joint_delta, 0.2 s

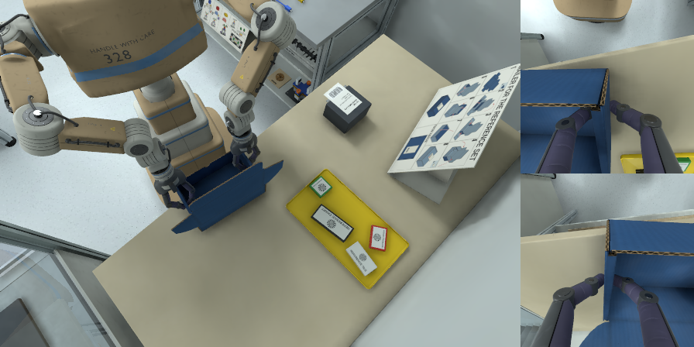R joints 97 4 -117 84 -58 -15 76, 496 -90 856, 40 4 -91, -9 100 0, 3, tips 0 -9 145, 0 10 146. L joints 99 12 -124 89 -52 -3 83, 458 150 825, 21 -5 -98, -9 99 -7, 3, tips 0 9 145, 0 -10 146. Torso joints 491. Base. Camera 873 -12 1860, -33 17 -93, 48 88 -1

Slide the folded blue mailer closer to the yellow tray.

R490429517447452505578497t500526484i500462474 L497554501484514517382497t500475485i500537475 B500500500
